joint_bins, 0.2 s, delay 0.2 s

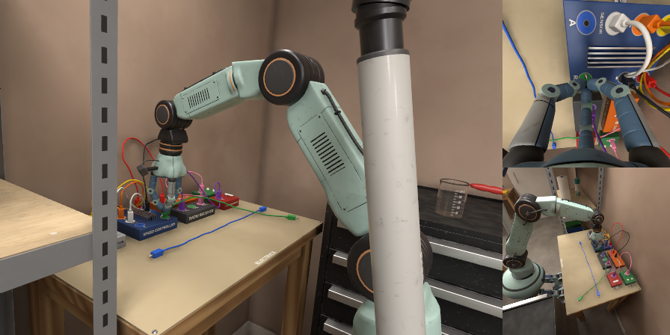R joints 3 20 81 1 63 26, 550 -26 63, 9 -1 -100, 87 -48 8, 4, tips 0 -10 147, 8 5 147, -9 5 147. Torso joints 127. Base. Camera -112 595 356, 53 -83 -19, -83 -55 8

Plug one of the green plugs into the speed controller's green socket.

128 127 128 128 130 128 7 128 128 128 128 128 128 128 128 128 128 128 128 128
